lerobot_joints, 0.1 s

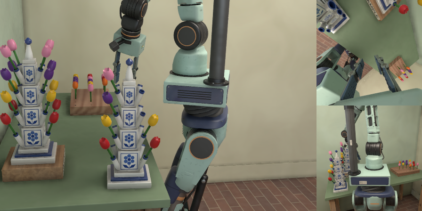R joints 11 4 70 139 -30 53 -2, 245 160 290, 21 -31 -93, 96 -8 25, 42. Torso joints 425. Base. Camera -146 1579 643, 17 -94 -29, -98 -19 3
{"j1.pos": 11.1, "j2.pos": 4.4, "j3.pos": 70.4, "j4.pos": 139.2, "j5.pos": -30.4, "j6.pos": 53.5, "j7.pos": -1.9, "grip.pos": 30, "t1.pos": 425.0, "forward.pos": 0.0, "left.pos": 0.0, "turn_left.pos": 0.0}

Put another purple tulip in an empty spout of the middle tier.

{"j1.pos": 17.5, "j2.pos": 2.8, "j3.pos": 64.8, "j4.pos": 139.6, "j5.pos": -31.4, "j6.pos": 49.5, "j7.pos": -4.6, "grip.pos": 30, "t1.pos": 425.0, "forward.pos": 0.0, "left.pos": 0.0, "turn_left.pos": 0.0}
